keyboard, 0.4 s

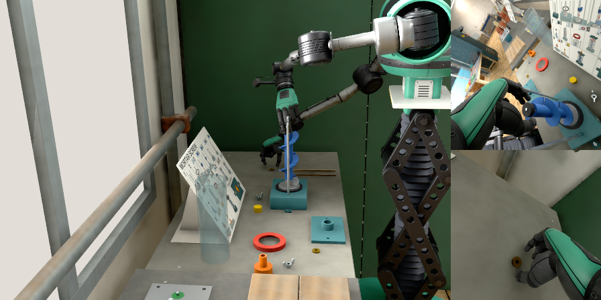R 159 763 2069, 0 100 0, -87 0 48, 26, tips 15 18 124, 15 75 125, 6 43 74, -10 40 66, -21 39 59. L 197 518 1752, 22 98 -4, 21 -1 98, 36, tips 15 -21 124, 24 -72 126, 6 -72 125, -10 -40 66, -21 -39 59. Base. Camera 795, -2 32 95, 100 5 0

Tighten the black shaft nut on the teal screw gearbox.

L> d1 s1 q28 x12 thumb 0 -6 0 index 0 8 0 middle 0 6 0
